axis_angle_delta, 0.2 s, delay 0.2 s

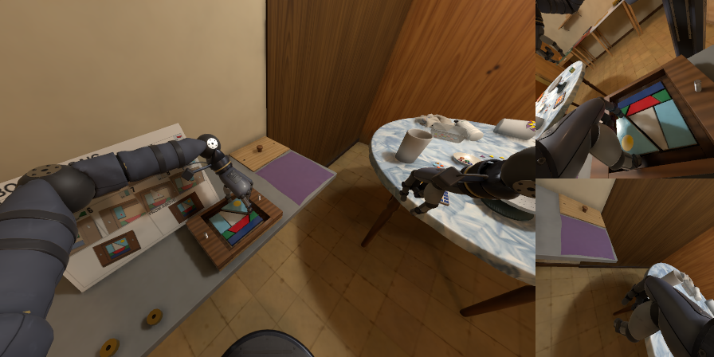R 417 -358 173, 0 0 -100, 100 0 0, 15, tips 15 26 124, 15 68 125, 7 44 74, -10 40 66, -21 39 59. L 519 93 39, 0 0 -100, 54 84 0, 50, tips 15 -2 125, 15 -89 125, 6 -45 63, -10 -42 56, -22 -42 51. Base. Camera 133 -1 524, 73 0 -68, -1 -100 0

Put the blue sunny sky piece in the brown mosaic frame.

right position: 0.0 0.0 0.0; gripper: 1.5; thumb: 0.0 0.0 0.0; index: 0.0 -0.1 0.0; middle: 0.0 0.0 0.0; ring: 0.0 0.0 -0.1; little: 0.0 0.0 -0.1
left position: 0.0 0.0 -0.1; rotation: 1.00 -0.01 -0.03 0.5; gripper: 4.9; thumb: 0.0 0.1 0.0; index: 0.0 -0.1 0.0; middle: 0.0 0.0 0.0; ring: 0.0 0.1 0.0; little: 0.1 0.0 0.0
base: 0.0 0.0 0.0
